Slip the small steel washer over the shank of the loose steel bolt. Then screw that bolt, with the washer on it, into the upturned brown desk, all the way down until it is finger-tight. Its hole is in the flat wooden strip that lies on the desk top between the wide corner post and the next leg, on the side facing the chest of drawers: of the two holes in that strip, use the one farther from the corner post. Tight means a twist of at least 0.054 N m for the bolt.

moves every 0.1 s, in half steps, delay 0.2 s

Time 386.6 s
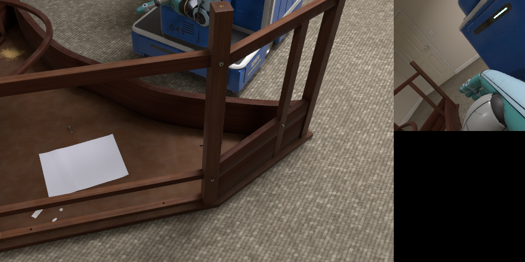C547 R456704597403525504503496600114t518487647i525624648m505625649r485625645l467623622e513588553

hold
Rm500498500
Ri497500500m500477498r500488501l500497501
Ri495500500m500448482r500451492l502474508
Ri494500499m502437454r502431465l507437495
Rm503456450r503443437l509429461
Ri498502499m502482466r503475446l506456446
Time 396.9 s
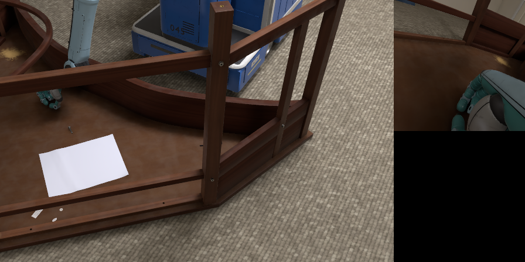C547 R354820581483597483416495554001t521541628i522568630m507552588r488548579l475547571e427667603

Rt500499500i500499499
Rt500502499i500497498m500500499r500500498l500500499
Rt500503498i500496497m500500496r500500496l500500497
Rl501500497
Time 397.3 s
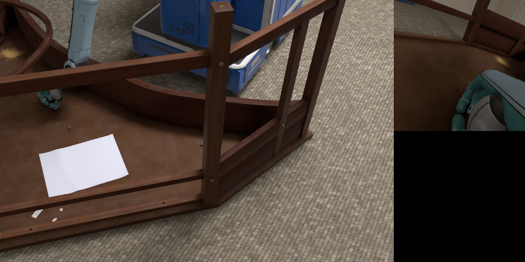C547 R354820581483597483416495554000t521541628i522565630m507552588r488548579l475547571e427667603

Rt500504499i501495498m500500496r500500496l501501497
Rt500503499i501497498m500500496r500500497l501501497
Rm500500496r500501497
Rl500501498
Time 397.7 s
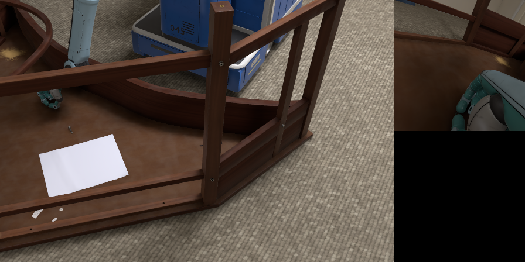C547 R354820581483597483416495554000t521541628i522565630m508552584r488548574l475547567e427667603

Ri500496498m500501498r500501498
R500500500t500504499m500501498r500501498l500500498
R500492500r500501498
R500482500t500503499m500500499l500500499
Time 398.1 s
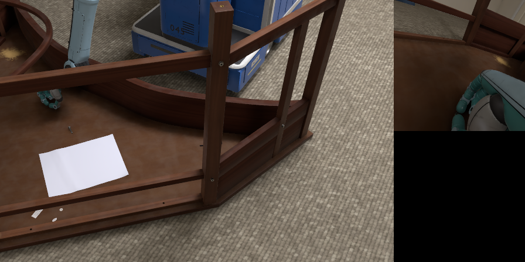C547 R354820581483597483416495554000t521541628i522565630m508552580r488549572l475548564e427667603

R500466500i500497499
R503454495m500500501r500500501l500500501e502456496
R525452477498496501500
R552454453497492502500m500500502
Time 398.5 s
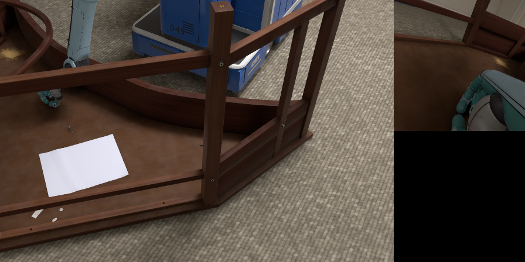C547 R354816581483597482416495554000t521541628i522565630m508553579r488549570l474548563e427664603

R581462428496486501500
R598468411496482501500
R609472403494480502500
R612472400494480502500e575468450
